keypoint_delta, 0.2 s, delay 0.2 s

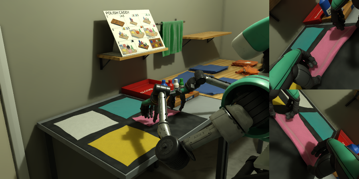R 218 525 1285, -7 100 7, -90 -9 42, 32, tips 15 24 124, 21 70 125, 4 71 125, -12 71 121, -28 73 109. L 75 524 1158, -6 100 8, 35 9 -93, 31, tips 15 -24 125, 21 -70 125, 4 -70 126, -12 -71 122, -28 -73 109. Base. Camera 1365, -1 30 95, 100 3 0

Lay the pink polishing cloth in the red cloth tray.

R501513499496499502504500498t500500500i500500500m500500500r500500500l500500500 L501513499503500495499499503t500500500i500500500m500500500r500500500l500500500 B500500500
